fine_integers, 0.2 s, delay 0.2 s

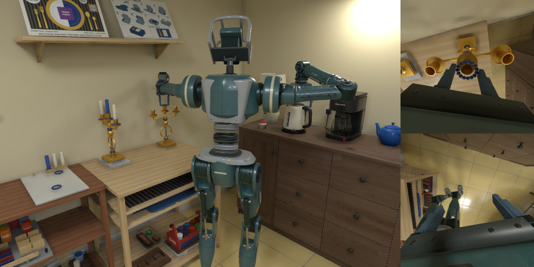R 299 -335 409, 0 0 -100, 0 -100 0, 110. L 487 631 331, 1 1 -100, 58 -81 0, 50. Base. Camera -1312 -355 696, 89 35 -28, 36 -93 -2
29943,-33492,40927,-31376,-14,-8,11000,48688,63067,33105,-29817,-9630,-242,4996,0,0,0

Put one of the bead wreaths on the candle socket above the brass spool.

29951,-33506,40916,-31377,-12,-7,11000,48680,63060,29922,-29820,-9636,-239,3980,-3,-1,0
